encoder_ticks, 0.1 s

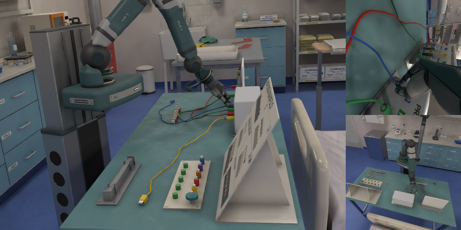R joints -48 37 124 -25 -70, 431 373 67, 69 -8 -72, -15 96 -25, 3, tips 17 33 124, 16 58 125, 6 45 63. Torso joints 699. Base. Camera 1101 -1207 554, -49 82 -29, 87 49 -8
1502,2474,3457,1768,1247,3,17,33,124,16,58,125,6,45,63,699,0,0,2048

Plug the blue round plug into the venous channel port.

1502,2475,3455,1769,1247,0,19,59,113,21,33,113,6,45,62,699,0,0,2048
